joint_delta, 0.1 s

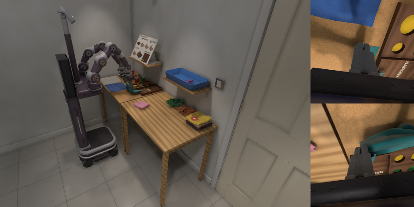R joints -9 34 2 113 2 23 7, 468 -122 147, 14 4 -99, 0 100 4, 2. L joints -17 28 28 90 0 26 -74, 479 64 119, 13 -4 -99, 99 -1 13, 2. Torso joints 682. Base. Camera -290 -1768 951, 48 72 -50, 84 -54 2

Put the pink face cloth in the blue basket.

R497506522523505461498499 L498499521521518468487503 B500500500
